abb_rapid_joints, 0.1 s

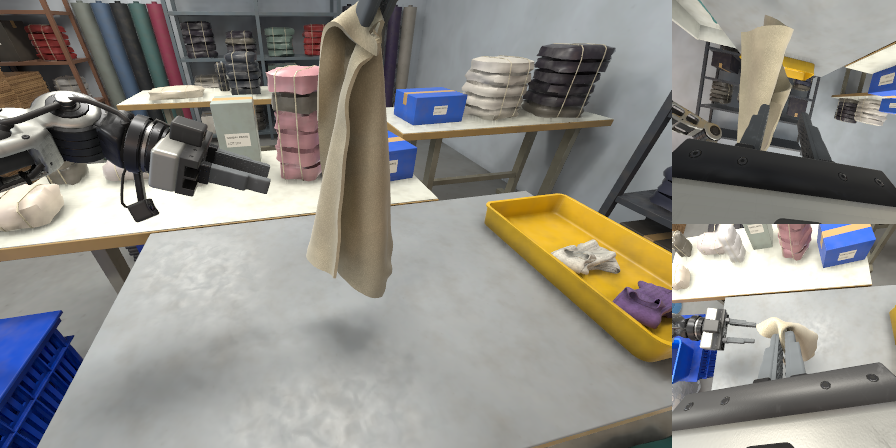R joints 127 37 -72 100 -88 98 -125, 445 -119 1195, 66 14 -74, 20 -98 -1, 6. L joints 93 39 -87 84 -31 52 -64, 511 12 1007, 0 -93 -38, 100 0 0, 38. Torso joints 289. Base. Head -11 34. Camera 127 -18 1181, 81 -16 -56, -20 -98 0
T_ROB_R: MoveAbsJ [126.6,36.9,-72.5,99.9,-87.7,97.7,-125.5], vmax, fine, tool0;
T_ROB_R: g_MoveTo 5.7;
T_ROB_L: MoveAbsJ [93.5,38.9,-87.1,83.8,-31.5,51.8,-63.7], vmax, fine, tool0;
T_ROB_L: g_MoveTo 38.1;
Set_torso [289.3];
Set_base [0.0,0.0,0.0];
Set_head [-11.5,34.4];

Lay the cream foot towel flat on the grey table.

T_ROB_R: MoveAbsJ [126.5,36.9,-72.4,100.0,-87.7,97.7,-125.6], vmax, fine, tool0;
T_ROB_R: g_MoveTo 0.0;
T_ROB_L: MoveAbsJ [94.6,36.3,-87.3,84.4,-31.8,45.7,-60.1], vmax, fine, tool0;
Set_base [-0.2,0.0,0.0];
